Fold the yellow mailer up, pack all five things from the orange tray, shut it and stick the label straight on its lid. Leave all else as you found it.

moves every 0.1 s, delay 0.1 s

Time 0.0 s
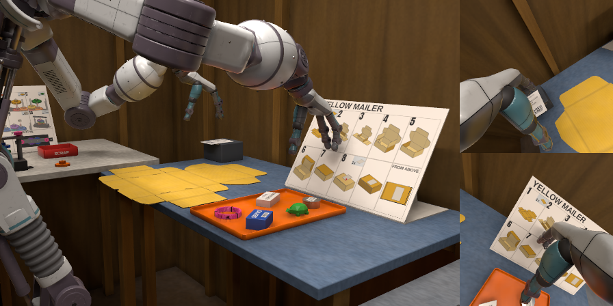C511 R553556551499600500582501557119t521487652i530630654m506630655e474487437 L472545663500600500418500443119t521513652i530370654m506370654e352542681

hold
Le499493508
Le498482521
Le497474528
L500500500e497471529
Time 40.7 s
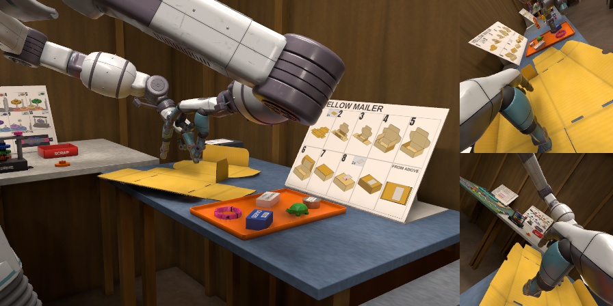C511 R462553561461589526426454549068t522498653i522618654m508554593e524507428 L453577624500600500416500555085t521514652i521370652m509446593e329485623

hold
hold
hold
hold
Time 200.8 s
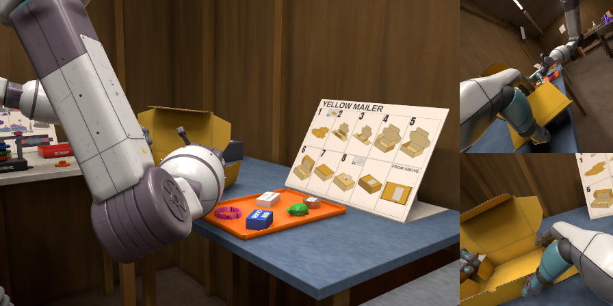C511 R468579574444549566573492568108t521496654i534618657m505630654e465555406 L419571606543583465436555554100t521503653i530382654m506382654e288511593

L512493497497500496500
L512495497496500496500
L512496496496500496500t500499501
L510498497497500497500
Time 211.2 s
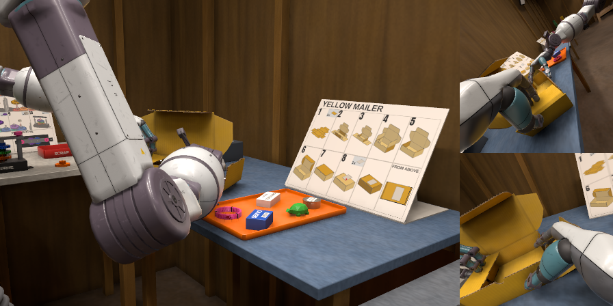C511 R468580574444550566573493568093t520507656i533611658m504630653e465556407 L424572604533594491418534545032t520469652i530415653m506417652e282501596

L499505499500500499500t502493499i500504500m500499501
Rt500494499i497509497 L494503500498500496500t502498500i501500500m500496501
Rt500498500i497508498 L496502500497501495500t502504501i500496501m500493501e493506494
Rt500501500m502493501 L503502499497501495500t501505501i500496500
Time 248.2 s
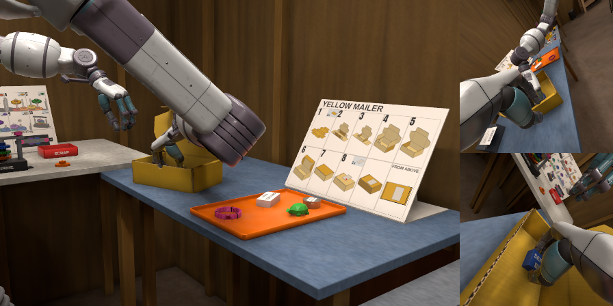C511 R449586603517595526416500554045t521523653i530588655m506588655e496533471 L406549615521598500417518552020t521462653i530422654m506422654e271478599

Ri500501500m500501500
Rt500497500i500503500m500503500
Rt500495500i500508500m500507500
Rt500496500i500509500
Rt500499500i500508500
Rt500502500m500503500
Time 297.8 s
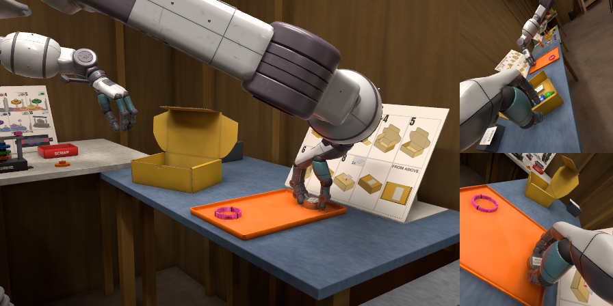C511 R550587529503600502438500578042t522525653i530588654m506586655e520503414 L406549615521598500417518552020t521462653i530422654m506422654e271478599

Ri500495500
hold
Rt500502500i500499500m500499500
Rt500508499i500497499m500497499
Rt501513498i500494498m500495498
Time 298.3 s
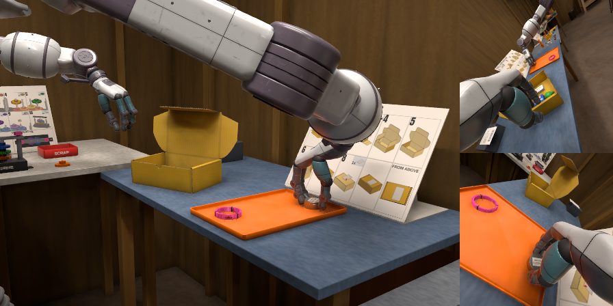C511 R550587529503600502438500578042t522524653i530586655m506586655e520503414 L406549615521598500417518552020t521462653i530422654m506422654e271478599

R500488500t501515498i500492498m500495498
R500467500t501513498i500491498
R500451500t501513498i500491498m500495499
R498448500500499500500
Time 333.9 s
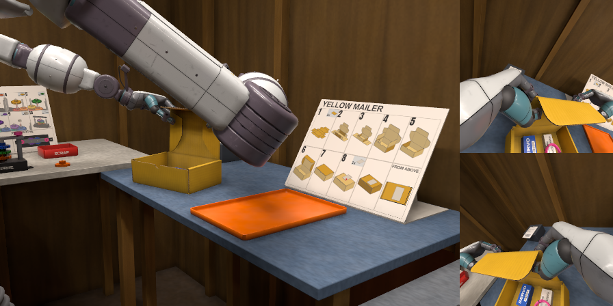C511 R483546600428555542555508583002t521546652i529568653m506569653e508526441 L449546624568554450444493417003t522453651i530431653m506428652e292477608

Lt500491497i500508497m500502500
Lt501487495i499511496m500503499
Lt501486495m500504499
Lt501484494i499513495m500505498
Lt501483494i500514495
R498500496503501498500 L499500496504502498500t501482494
R495501490508502495500 L498500491509504494500i500514495
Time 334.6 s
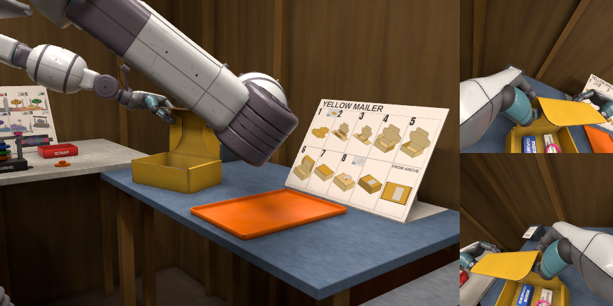C511 R483546600428555544555506583002t521546652i530568653m506568653e508526439 L449546624568555451444496418001t521453651i529432654m506430652e292477608

R493501487511500492500t501522492i499486494m500493497 L496501488511505492500t501480492i500516493m500505498
R492501488511498492500t501525490i499484493m501492496 L495501488510505493500t501479492i500517493m500506498
R492502490510497493500t502528488i500481491m501490495 L496502490510505493500t502477491i500519492m501507498
R493504491509496493500t502529487i500480491 L496503490510505493500i499519492
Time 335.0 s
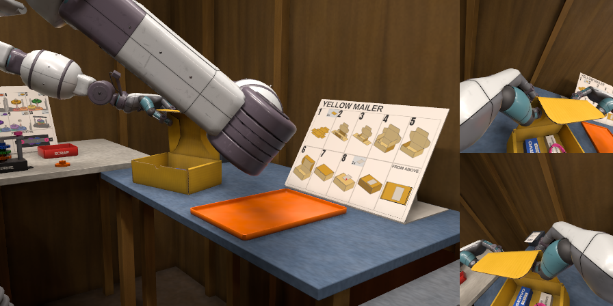C511 R481546596434555551554489583002t521546652i529568653m506568653e506528433 L447546620570555454439512422000t522453652i530432654m506431652e289481606

R493505492509495492500 L495504490510505494500t501475490i498520492
R492505492509495492500e505493490 L495505490510505494500t500474489i497520491m500506497
R492507491509496492500e506492490 L496507490511505494500
R493509492508496491500e505492491 L496508491511505494500t501472488i499522490
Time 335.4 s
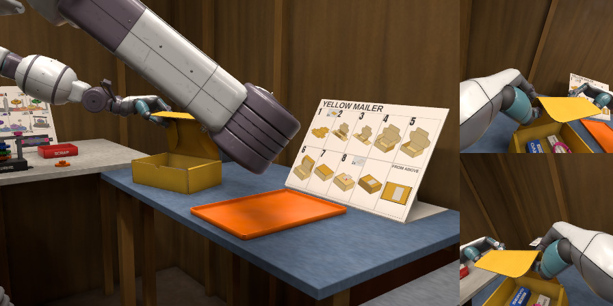C511 R478547591437555555546470583001t521546652i526568653m506567653e508525426 L444547616572555459436532430000t522453652i529432654m506433652e285484604

R494511493508496491500e503495493 L496510492511505495500e498509497
R495512494508496491500e498502493 L498511493511505495500t501470487i499523490m500506497
R496512496505497493500e495507495 L499510494508504496500
Re496505499
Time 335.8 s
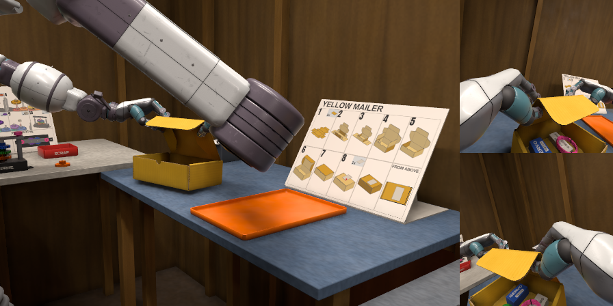C511 R475550588442556558538455581001t521545652i526567653m506567652e508525423 L442550614574556463435546440000t524454652i533433654m506434652e284487602

hold
L503502499
hold
R495506494501499498500 L497504493503502500500
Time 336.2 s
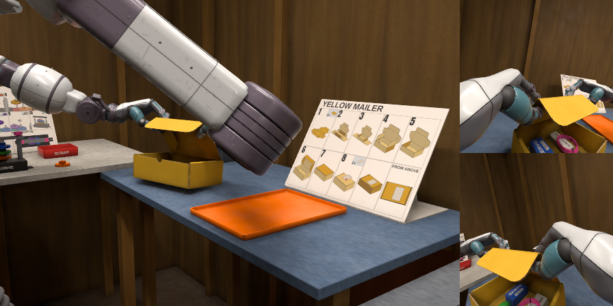C511 R475550588442556558537455581001t521545652i526567653m506567652e507526423 L442550614574555463435547440000t524454652i533433654m506434652e284487602

R487509483504497494500 L488507484508504498500
R484511480506496491500t501530488i503480491 L485510481510505497500t498469486
R488511486507496490500 L489510486511504496500
R492510491507496490500 L493509491512504496500
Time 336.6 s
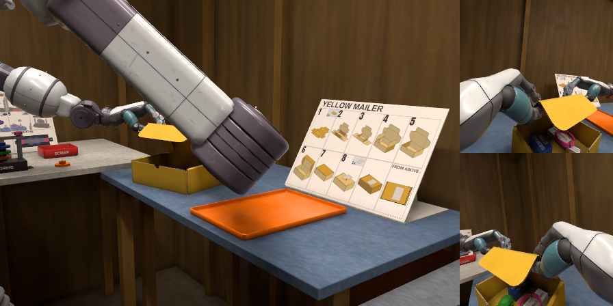C511 R471553582445557560530446579002t521545652i531567653m507567652e501531417 L437553608575557465434555449000t523454653i533434654m506434652e280489600

R494512493507497490500t500532486i496484493 L495511493512504496500
R495509495505497493500 L497509495508503497500
R498506497502498497500
L500502500501501500500
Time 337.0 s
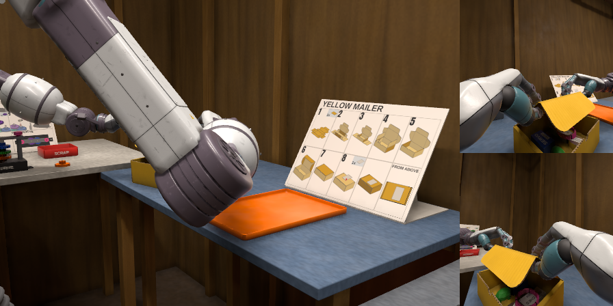C511 R469556579449558564520436574002t521544653i533566653m506567652e488543413 L435556605577557471436565460001t523455653i533434654m506434652e278493598

Rt500529488i497485493m500493497
Rt501531487i497483492
R500503499503501498500t500515495i498492497m500496498
R501504495510503495500t501500500i501500500m501500500
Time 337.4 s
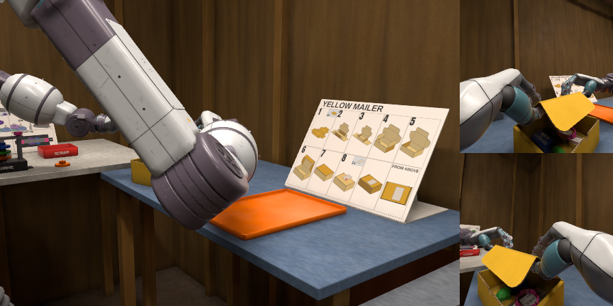C511 R469556579450557565520435573003t521544653i531567653m506567652e486544413 L435556605577557471436566460001t523455653i533434654m506434652e278493598

R501505492515505493500t500499500i501501500m500501500 L500501500
R502506491516506493500i501499500
R503504492511503491500i500498499
R505500494502499488500t500500499i500497499m500500499e501498496
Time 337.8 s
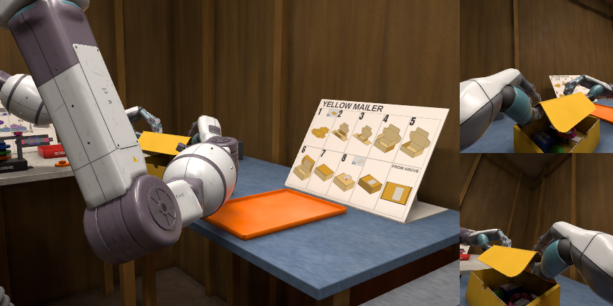C511 R469558576461547579516419556009t521541653i533572655m506569653e456561413 L435557605577557471436566460001t522455653i533434654m506433652e279493598

R507497496496497486500t500497499i500499498m501504499e535482491
R507497496494496485500t500497500i499501498m500506501e543477491
R505497496495496486500t500498500i499502498e539478493
R504494498497497487500t500499500i497504499m499505502e533480495
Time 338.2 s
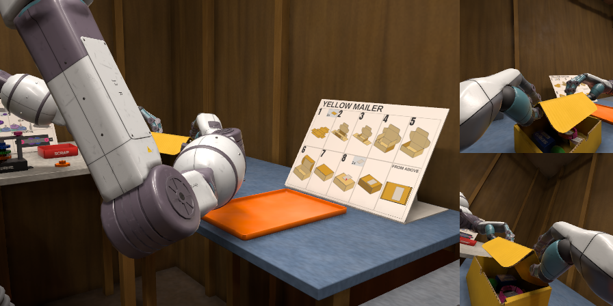C511 R472557575467558575498421561016t521537653i533574654m506573653e468555410 L436557605577557471436566460001t522455653i533434654m506433652e279493598

R503494499497497487500t500496500i497507500m500507501e529481497
R504494499497497487500i498506501m500506501e526481498
R504494499498498487500t500496500i499505501m500506500e525481498
R504494498498498487500t500499500i500502501m500503500
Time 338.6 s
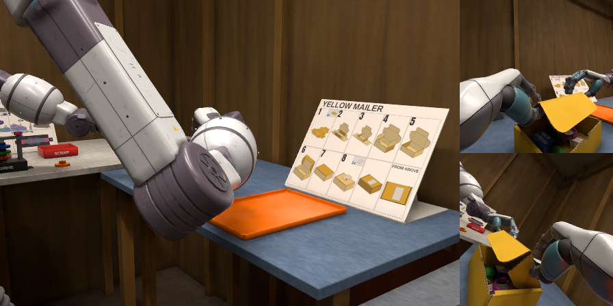C511 R474555574477566571481425564026t521534653i530580654m506580654e480547409 L435556605577557471436566460001t522455653i533434654m506433652e279493598

R503489495495500491500t500497500i500504501m500505500
R501480491493503497500t500494500i500507500m500507500e529472490
R499477488491506501500t500491500i500510500m500510500e514484491
R496480488489508502500t501489500i500511500m500511500
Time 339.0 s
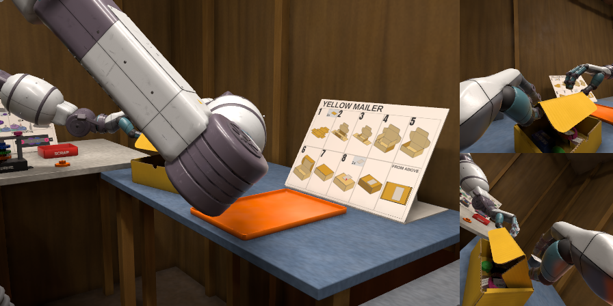C511 R475548570486575564476434572040t521528653i530588654m506588654e493536405 L435557605577557470436566460001t522455653i533434654m506433652e279493598

R494482490488510502500i500508500
R489489489487511503500
R483495488487512504500i500502500m500502500
R478500488489512504500
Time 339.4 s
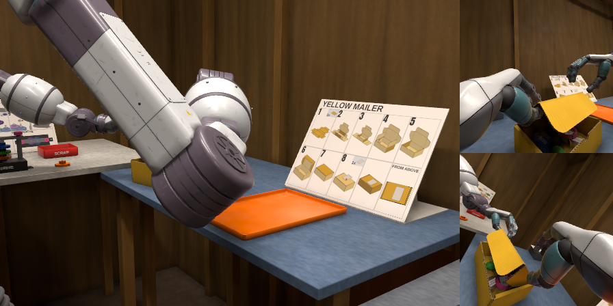C511 R472544565491584553489446584055t522520653i530596654m506596654e488541406 L435557605577557470436566460001t522455653i533434654m506433652e279493598

R476502491491512504500
R475504499493511505500
R475504508495511505500 Lt500467485i496521489
R476504515497512504500
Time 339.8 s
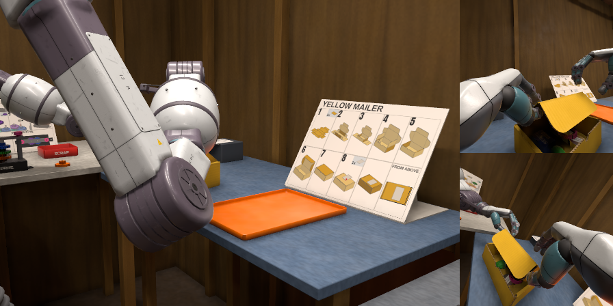C511 R462545563493590544507457590056t522520653i530596654m506596654e473553410 L435557605577557471436566460001t522455653i533434654m506433652e279493598

R477503519499512504500
R478503520500512503500
R478503520501512503500
R478502520502511502500
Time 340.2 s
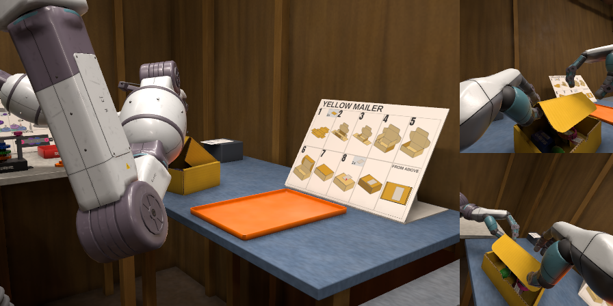C511 R452546571495590544529459587056t522520653i530596654m506596654e448566426 L435556605577557470436566460001t521454652i530434653m506433652e279493598

R479502518502508501500
R487502511
R495501504
hold
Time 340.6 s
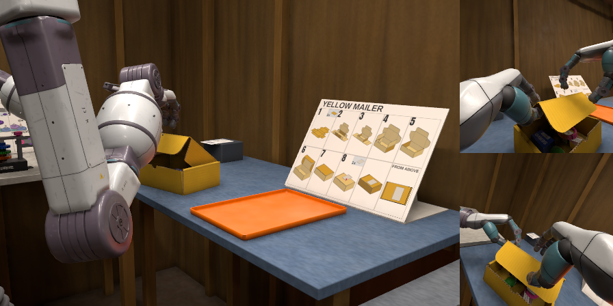C511 R446547576498589546535458583056t522520653i530596654m506596654e437570432 L435556605577557470436566460001t520454652i530434653m506433652e279493598

R500501500500500500500
hold
hold
R500500500 Li499520490m501507496
